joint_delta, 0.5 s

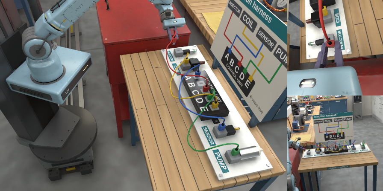R joints -39 50 8 77 -91 99 -81, 594 287 88, 44 -70 -56, -85 -52 -1, 19. Torso joints 430. Base. Camera 785 -687 744, -22 64 -73, 95 33 1

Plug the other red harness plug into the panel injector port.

R522527489467496475489481 B500500500
